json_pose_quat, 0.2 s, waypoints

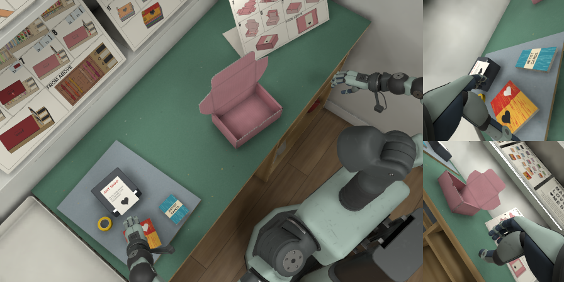R 350 -367 924, 39 18 -90, 82 38 43, 32, tips 13 17 104, 17 61 105, 4 62 105, -10 62 102. L 391 480 884, 3 0 -100, -98 22 -3, 81, tips 13 26 94, 18 -105 94, 3 -105 96, -11 -105 92. Base. Camera 57 402 2119, 33 -23 -92, -64 -77 -4
{"right": {"position": [0.350, -0.367, 0.924], "rotation": [0.120, 0.523, 0.823, 0.184], "gripper": 0.032, "thumb": [0.013, 0.017, 0.104], "index": [0.017, 0.061, 0.105], "middle": [0.004, 0.062, 0.105], "ring": [-0.010, 0.062, 0.102]}, "left": {"position": [0.391, 0.480, 0.884], "rotation": [0.013, -0.626, 0.779, -0.009], "gripper": 0.081, "thumb": [0.013, 0.026, 0.094], "index": [0.018, -0.105, 0.094], "middle": [0.003, -0.105, 0.096], "ring": [-0.011, -0.105, 0.092]}, "base": [0.000, 0.000, 0.000]}

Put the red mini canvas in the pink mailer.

{"right": {"position": [0.350, -0.367, 0.925], "rotation": [0.115, 0.521, 0.826, 0.182], "ring": [-0.011, 0.062, 0.102]}, "left": {"position": [0.402, 0.484, 0.844], "rotation": [0.011, -0.616, 0.788, -0.007], "index": [0.018, -0.105, 0.095], "middle": [0.004, -0.105, 0.096]}}
